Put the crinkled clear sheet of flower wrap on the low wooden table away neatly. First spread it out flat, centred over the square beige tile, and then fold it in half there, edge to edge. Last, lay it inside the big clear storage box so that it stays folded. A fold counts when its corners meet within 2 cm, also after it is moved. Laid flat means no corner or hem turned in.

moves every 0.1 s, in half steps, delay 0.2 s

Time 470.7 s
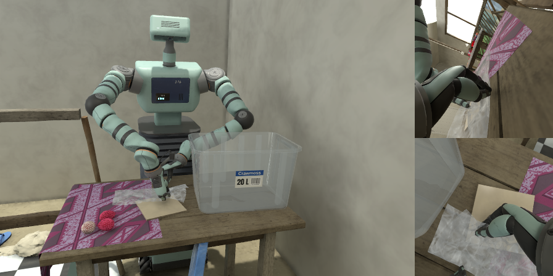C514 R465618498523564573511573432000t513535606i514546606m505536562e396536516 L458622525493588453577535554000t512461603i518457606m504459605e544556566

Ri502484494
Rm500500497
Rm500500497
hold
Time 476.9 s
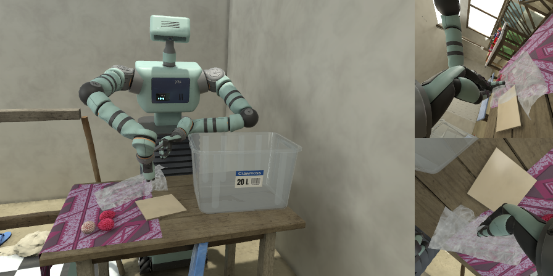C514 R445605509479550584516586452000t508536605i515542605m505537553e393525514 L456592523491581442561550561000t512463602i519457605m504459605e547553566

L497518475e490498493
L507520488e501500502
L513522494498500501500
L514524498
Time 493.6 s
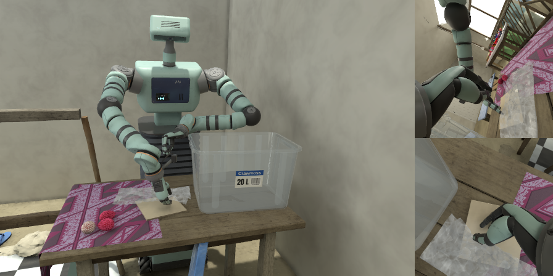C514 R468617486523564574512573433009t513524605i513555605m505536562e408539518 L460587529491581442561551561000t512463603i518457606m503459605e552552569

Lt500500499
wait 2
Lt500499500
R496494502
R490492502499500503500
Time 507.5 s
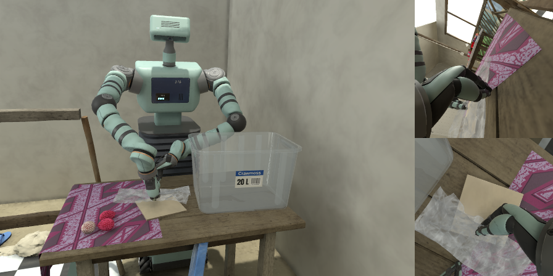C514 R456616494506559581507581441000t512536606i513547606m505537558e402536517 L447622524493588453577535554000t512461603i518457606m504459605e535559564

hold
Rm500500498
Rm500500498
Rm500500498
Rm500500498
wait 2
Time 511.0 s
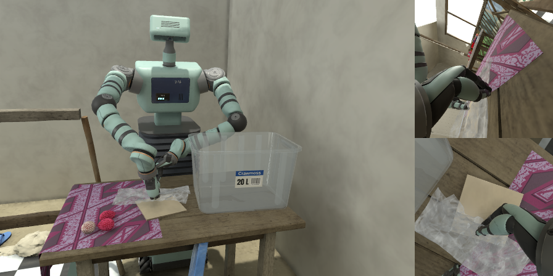C514 R456616494506559581507581441000t512536606i513547606m505537554e402536517 L448619525493588453577535554000t512461603i518457606m504459605e537557563

L515414524495486504500t501497499i500505498m500501499e527488505
R498490505499496498500 L519408522494484507500t501499500i500503499m500500499e527492510
R494482511500494496500 L520408519494482507500t501499499i500503499m500500499e523498511
R491470518499490494500 L517416518494484505500t501499499i500503499m500501500e514502511
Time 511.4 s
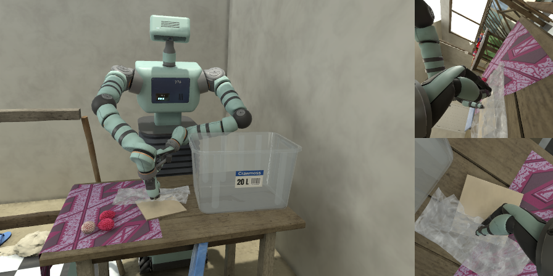C514 R456616494506559581508581441000t512536606i513547606m505537554e402536516 L451602530494587451572538558000t512462603i518457606m503459605e543553564

R488462521501484493500 L514426516494486505500m500501500e508504507
R485458525502480490500 L510446511495488504500e503504505
R484460527501476488500 L508468507
R482464528500474487500 L502484504498496501500t500499499
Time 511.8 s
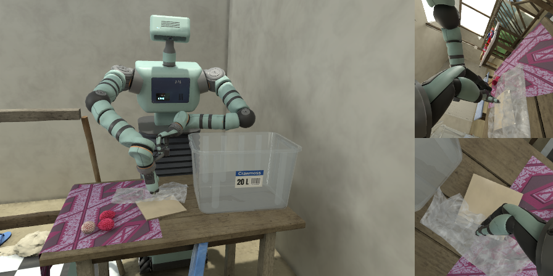C514 R454610498501558581517580443000t512536606i513547606m505537554e394531515 L454585534496585447563543564000t512462603i519456606m503459605e545554566

R479472532502472486500 L501494502
R479478532504470485500
R479482530502470486500
R481484526503474488500
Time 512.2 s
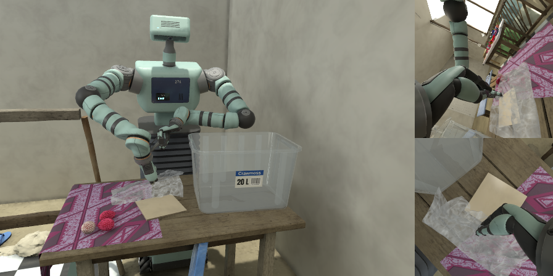C514 R450604503492559581535578447000t512536606i513547606m505537554e388528515 L455582534497584446561544566000t512463603i519457606m503459605e545555566

R487488524502480490500
R491492518501486493500
R493494510500490496500 Lt500499500
R498496505502496499500
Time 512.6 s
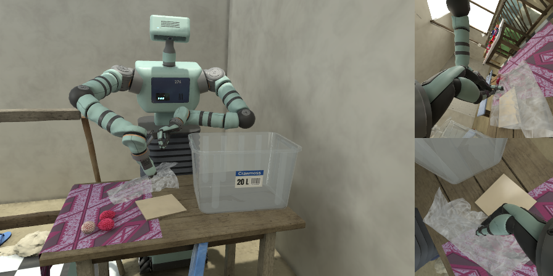C514 R446601509481559578552574457000t512536606i513547606m505537554e381529516 L455582534497584446561544566000t512463603i519457606m503459605e545555566

hold
R501496502500500500500
Li500502499
hold
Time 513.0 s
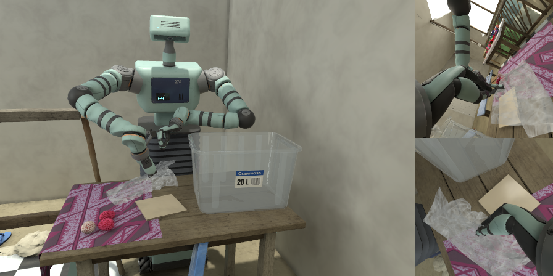C514 R445601510479559578555573460000t512536606i513547606m505537554e381529516 L455582534497584446561544566000t512463603i519457606m503459605e545555566

hold
L495502494
L489506481498502501500
L482512466496504502500
L477518456497504504500
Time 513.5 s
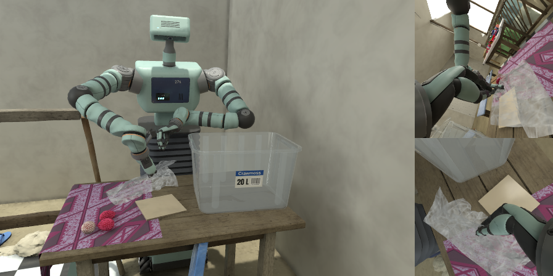C514 R445601510479559578555573459000t512536606i513547606m505537554e381529516 L454583532497584446561545565000t512463603i519457605m503459605e544554565

L480520457499504503500e484486481
L484520461497504504500e487486482
L496520473495502504500
L507520488
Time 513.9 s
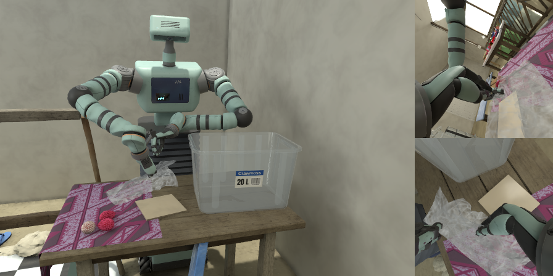C514 R445601509479559578555573459000t512536606i513547606m505537554e381529516 L449588522493583444562547563000t512463603i519457605m503459605e541552562

L516520497497500504500
L522520499497500504500
L522520499
L521520497498500501500t501497499i499503499m501502499
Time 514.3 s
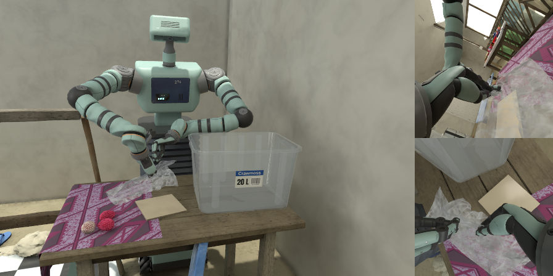C514 R445601510479559578555573459000t512536606i513547606m505537554e381529516 L452593520491581443561550561000t512463603i519457605m503459605e543554564

L518522496496500502500t501494498i499505498m501503498
L514522493495500504500i499506498e509502509
L513522490495500504500m500503499
L511522490495500504500
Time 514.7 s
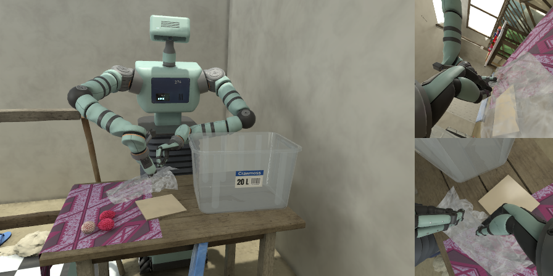C514 R445601509479559578555573459000t512536606i513547606m505537554e381529516 L456599518490580441560552560000t512462603i519457605m504459605e546555566

R499498503 L507522492495500504500t501494499i498506498
L505518491497500504500
hold
L500500500
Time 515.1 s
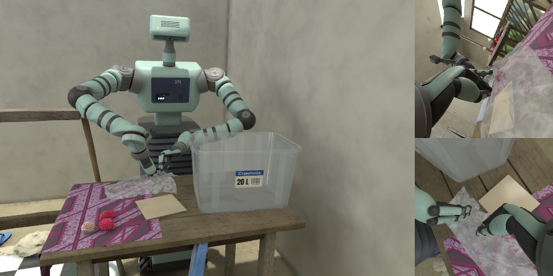C514 R445601510479559578555573459000t512536606i513547606m505537554e381529517 L458604516487578439559556559000t512462603i518457606m503459605e546557569

hold
hold
hold
hold
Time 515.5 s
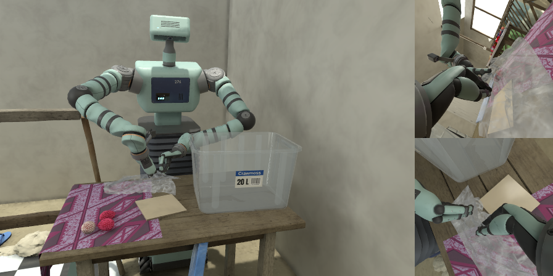C514 R445601510479559578555573459000t512536606i513547606m505537554e381529517 L458604515487578439559556559000t512462604i518457606m503459605e546557569

hold
hold
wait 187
L502504499498500501500
L503510496
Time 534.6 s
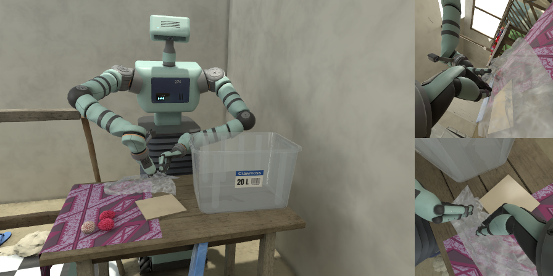C514 R445601510479559578555573459000t512536606i513547606m505537554e381529517 L458604515487578439559556559000t512462604i518457606m503459605e546557569

L501514493497500504500
L500516491
L498516492496500502500
L496514491496500502500e488506497
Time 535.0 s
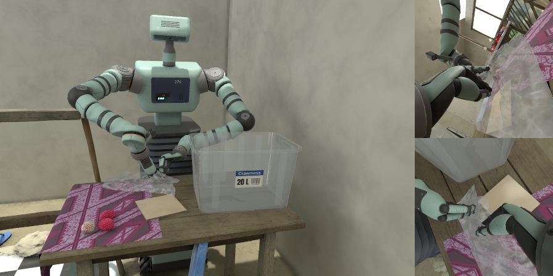C514 R445601510479559578555573459000t512536606i513547606m505537554e381529517 L458607514486577437558558558000t512462604i518457606m503459605e545559570

L496512491497500504500
L495510494
hold
L500498500498500501500
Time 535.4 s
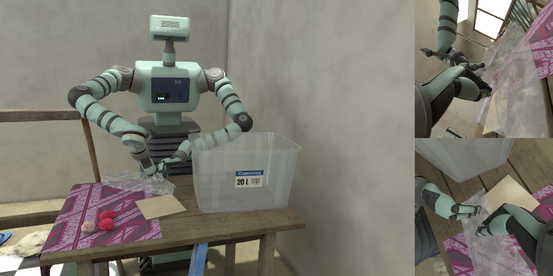C514 R445601510479559578555573459000t512535606i513547606m505537554e381529516 L457610512485575436557560557000t512462604i518457606m503459605e543561570

hold
hold
hold
hold
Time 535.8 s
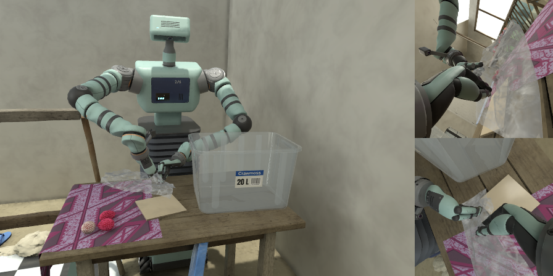C514 R445601510479559578555573459000t512535606i513547606m505537553e381529516 L457611511484575435556561556000t512462604i518457606m503459605e542562570

L503490507502500499500
L505482511503500496500
L507474514503500496500
L508470516503500496500
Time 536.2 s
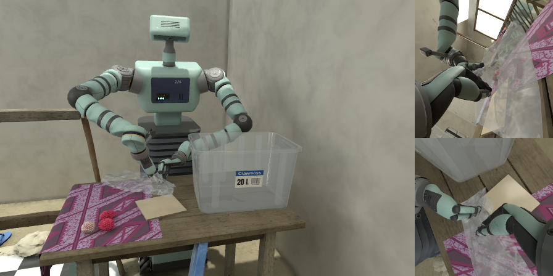C514 R445601510479559578555573459000t512536606i513547606m505537553e381529516 L457610512485576436557559557000t512462604i518457606m503459605e544560570

L506466517503500496500e515478491
L500462520505500496500
L499460522505500496500
L498460523505500496500
